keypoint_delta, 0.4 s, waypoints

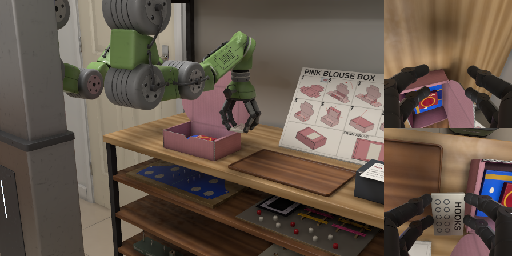R 150 376 1324, 1 100 0, -83 1 56, 44, tips 18 -29 146, 18 30 146, -18 30 146, -18 -30 146. L -115 310 1590, 37 92 12, 62 -34 71, 54, tips 19 35 146, 18 -35 147, -18 -35 147, -18 35 147. Base. Camera 1266, 0 28 96, 100 1 0

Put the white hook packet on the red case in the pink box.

R370504595483500506514499497t500512497i500482495m500482495r500519495 L499500501504499502498502496t500500500i500500500m500500500r500500500 B500500500
